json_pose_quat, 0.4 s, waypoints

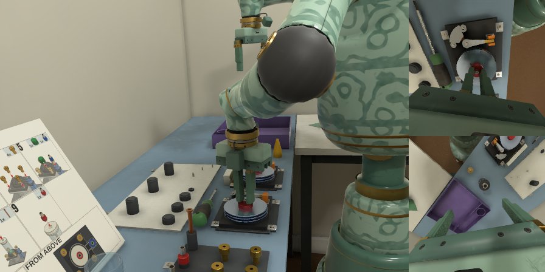R 434 -88 295, -1 3 -100, 15 99 2, 110. L 193 332 50, 0 0 -100, -100 -8 0, 15. Base. Camera -216 918 380, 64 -73 -25, -76 -64 -7
{"right": {"position": [0.434, -0.088, 0.295], "rotation": [0.007, -0.074, -0.997, -0.012], "gripper": 0.110}, "left": {"position": [0.193, 0.332, 0.050], "rotation": [0.001, 0.736, -0.677, 0.002], "gripper": 0.015}, "base": [0.000, 0.000, 0.000]}

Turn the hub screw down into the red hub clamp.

{"left": {"position": [0.194, 0.332, 0.050], "gripper": 0.000}}
